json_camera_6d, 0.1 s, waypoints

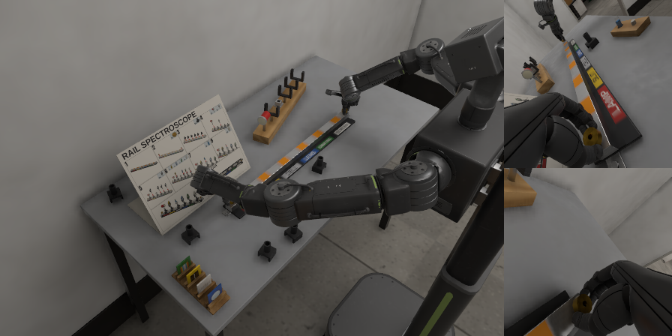R 388 -240 1746, 0 71 71, 38 -65 66, 18, tips 14 24 104, 19 56 105, 5 53 105, -8 36 47, -18 35 43. L -70 107 1400, 0 71 71, -60 57 -56, 19, tips 13 -24 104, 20 -55 106, 5 -56 105, -9 -36 47, -18 -35 43. Base. Camera 1113, -1 -71 -71
{"right": {"position": [0.388, -0.240, 1.746], "rotation": [-0.926, -0.265, 0.269, 0.378, -0.654, 0.655], "gripper": 0.018, "thumb": [0.014, 0.024, 0.104], "index": [0.019, 0.056, 0.105], "middle": [0.005, 0.053, 0.105], "ring": [-0.008, 0.036, 0.047], "little": [-0.018, 0.035, 0.043]}, "left": {"position": [-0.070, 0.107, 1.400], "rotation": [0.798, 0.423, -0.428, -0.602, 0.567, -0.562], "gripper": 0.019, "thumb": [0.013, -0.024, 0.104], "index": [0.020, -0.055, 0.106], "middle": [0.005, -0.056, 0.105], "ring": [-0.009, -0.036, 0.047], "little": [-0.018, -0.035, 0.043]}, "base": [0.000, 0.000, 0.000]}

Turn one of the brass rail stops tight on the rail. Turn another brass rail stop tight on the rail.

{"right": {"position": [0.385, -0.243, 1.745], "rotation": [-0.973, -0.162, 0.166, 0.232, -0.692, 0.684], "gripper": 0.020, "thumb": [0.014, 0.023, 0.104], "index": [0.019, 0.057, 0.105], "middle": [0.005, 0.054, 0.105], "ring": [-0.009, 0.036, 0.046], "little": [-0.018, 0.035, 0.043]}, "left": {"position": [-0.071, 0.108, 1.400], "rotation": [0.881, 0.332, -0.338, -0.474, 0.624, -0.621], "gripper": 0.021, "thumb": [0.013, -0.023, 0.104], "index": [0.020, -0.056, 0.106], "middle": [0.005, -0.057, 0.105], "ring": [-0.009, -0.036, 0.047], "little": [-0.018, -0.034, 0.044]}, "base": [0.000, 0.000, 0.000]}
